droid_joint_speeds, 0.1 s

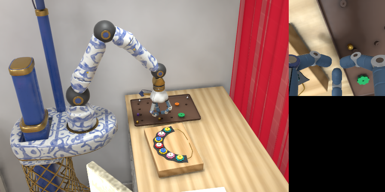R joints -4 21 0 118 0 40 -37, 454 33 907, 1 0 -100, 74 67 1, 16, tips 0 -19 131, 13 7 131, -13 7 131. Torso joints 522. Base. Camera 245 -1366 1871, 8 85 -52, 99 -12 -4

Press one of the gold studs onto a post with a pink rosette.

[-0.07, 0.10, 0.02, 0.00, 0.09, -0.14, 0.21, 0.86, 0.000, 0.000, 0.000, 0.000, 0.000, 0.000, 0.000, 0.000, 0.000, 0.000, 0.000, 0.000, 0.00]
